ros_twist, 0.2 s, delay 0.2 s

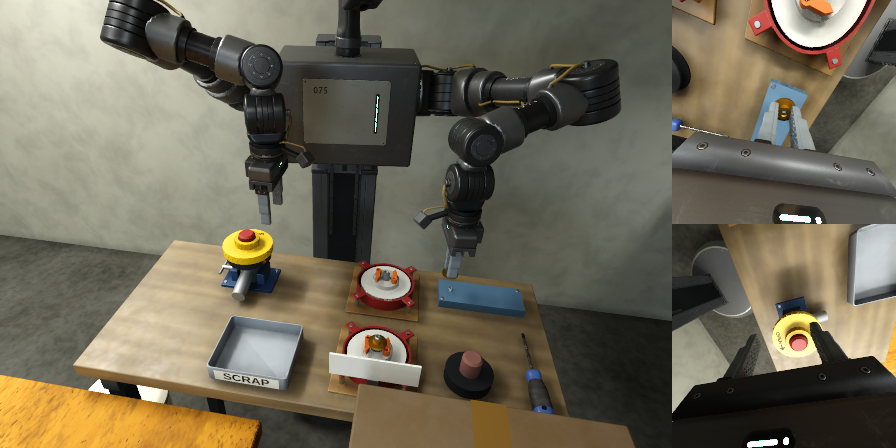R 419 -147 1052, 0 0 -100, 99 -16 0, 70. L 467 240 947, 0 0 -100, -100 -1 0, 17. Base. Camera 1214 11 1552, -83 -2 -56, -4 100 2

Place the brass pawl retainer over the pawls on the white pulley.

right_twist: {linear: {x: 0.000, y: 0.000, z: 0.000}, angular: {x: 0.00, y: 0.00, z: 0.00}}
right_gripper: {position: 0.070}
left_twist: {linear: {x: -0.014, y: -0.224, z: -0.001}, angular: {x: 0.00, y: 0.00, z: 0.00}}
left_gripper: {position: 0.000}
cmd_vel: {linear: {x: 0.000, y: 0.000}, angular: {z: 0.00}}
